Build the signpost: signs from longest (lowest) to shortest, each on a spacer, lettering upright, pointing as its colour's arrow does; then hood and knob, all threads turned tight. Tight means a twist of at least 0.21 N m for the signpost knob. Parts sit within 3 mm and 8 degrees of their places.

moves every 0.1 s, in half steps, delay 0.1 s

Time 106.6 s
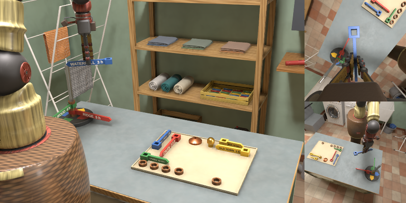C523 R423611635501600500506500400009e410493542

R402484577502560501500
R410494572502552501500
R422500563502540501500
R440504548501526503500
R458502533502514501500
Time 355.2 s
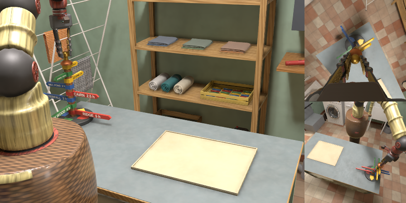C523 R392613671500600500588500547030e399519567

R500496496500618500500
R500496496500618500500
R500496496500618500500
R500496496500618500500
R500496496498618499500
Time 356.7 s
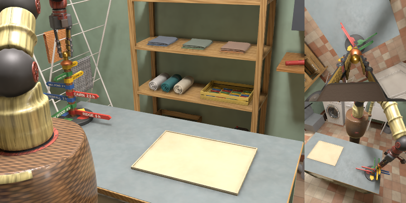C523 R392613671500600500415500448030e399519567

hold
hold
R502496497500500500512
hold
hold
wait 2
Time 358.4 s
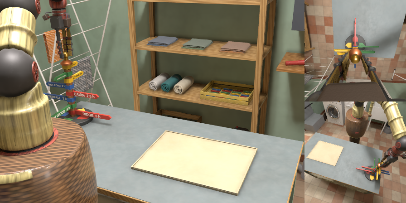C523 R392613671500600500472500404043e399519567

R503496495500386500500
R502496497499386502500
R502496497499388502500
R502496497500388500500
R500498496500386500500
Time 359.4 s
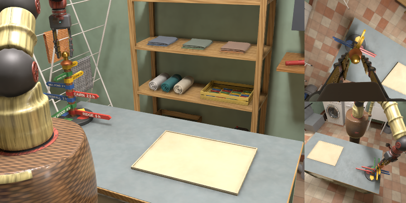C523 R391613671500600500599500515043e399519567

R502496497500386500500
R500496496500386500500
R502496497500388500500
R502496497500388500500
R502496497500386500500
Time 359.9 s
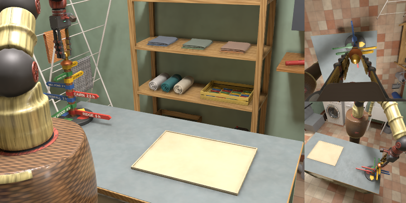C523 R392613671500600500541500591043e399519567

R502496497501394503500
R502496497501432503500
R503496495500472500500
hold
R500496496500500500484
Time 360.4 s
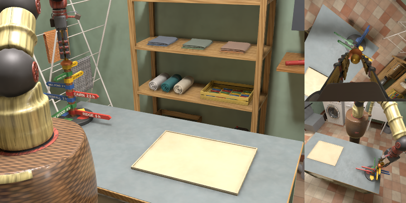C523 R392613671500600500481500598043e399519567

hold
hold
hold
hold
hold
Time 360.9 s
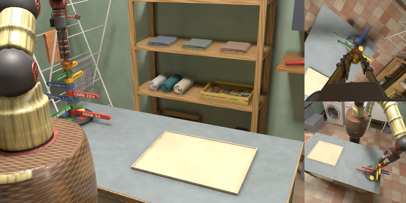C523 R391613671500600500481500598031e399519567

hold
R503496495500500500495
hold
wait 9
R503496495500544500500
R503496495500588500500
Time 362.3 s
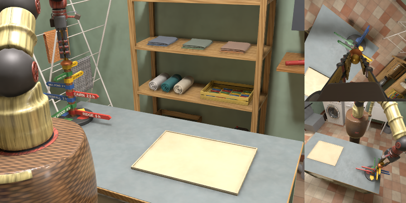C523 R391613671500600500483500599030e399519567

R503496495500610500500
R503496495501612498500
R503496495501612498500
R503496495500612500500
R503496495500612500500
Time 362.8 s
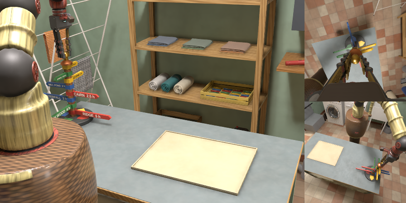C523 R392613671500600500570500571030e399519567

R501496494500612500500
R501496494500612500500
R501496494500612500500
R501496494500612500500
R501496494500612500500
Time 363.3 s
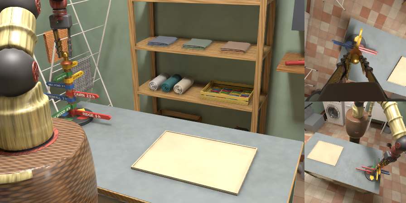C523 R392613671500600500598500481030e399519567

R501496494500612500500
R501496494500612500500
R500496496500612500500
R500496496498612499500
R500498496500612500500
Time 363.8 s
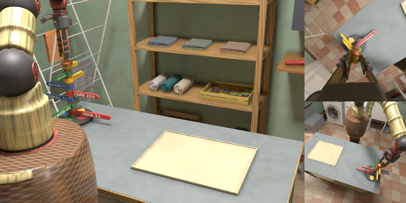C523 R392613671500600500539501408030e399519567

R500496496500604500500
R500496496500566500500
R500496496500526500500
hold
hold
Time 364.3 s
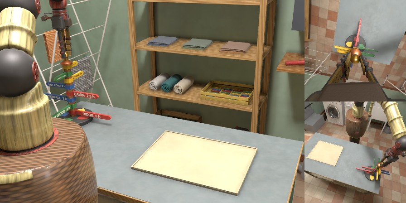C523 R392613671500600500481500402030e399519567

R500496496500502500490
hold
hold
hold
hold
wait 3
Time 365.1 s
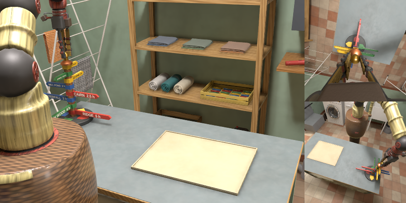C523 R392613671500600500481500402030e399519567

R500496496499510502500
R502496497499516502500
R502496497499514502500
hold
R502496497500504500500
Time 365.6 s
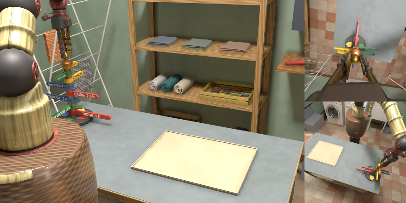C523 R392613671500600500475500403030e399519567

hold
hold
R502496497500502500520
hold
hold
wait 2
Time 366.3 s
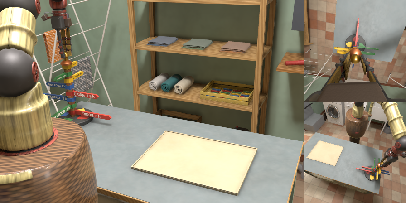C523 R392613671500600500474500404039e399519567

hold
hold
hold
R500486496500500500504
R501474494500500500515
R503456488
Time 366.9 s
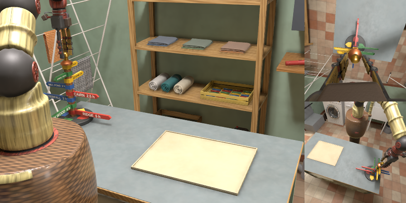C523 R392612671500600500473500404050e399519567

R504444477500500500528
R504436461
R506440441500500500534
R507452423
R509464413500500500525
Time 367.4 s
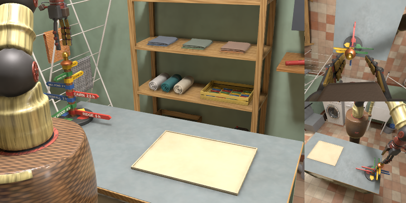C523 R392599662500600500473501404076e399508560

R508476414
R506482425497500501511
R505488447497500501500
R503492467
R503496483
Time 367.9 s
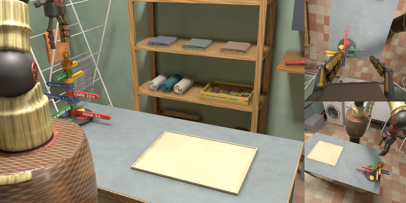C523 R394595644500600501473501404101e401493544

hold
hold
hold
hold
hold
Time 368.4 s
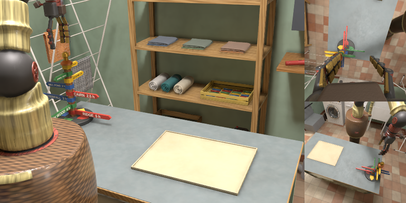C523 R394595643500600500473500404101e401491543

hold
hold
hold
hold
hold
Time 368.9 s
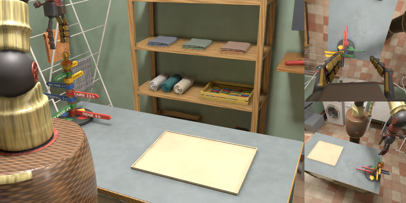C523 R394595643500600500473500404101e401491543

done
